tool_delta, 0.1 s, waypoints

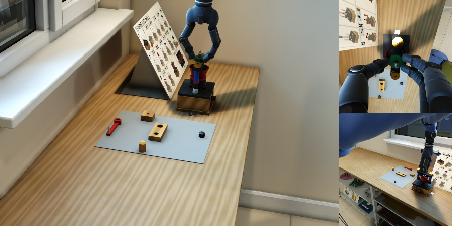R 140 617 1827, 0 100 0, 98 0 -20, 30, tips 0 -27 176, 15 26 178, -15 25 178. Base. Camera 814, 2 42 91, 100 -6 0

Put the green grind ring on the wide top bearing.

R500500500500500501510t500494500i500506500m500506500 B500500500
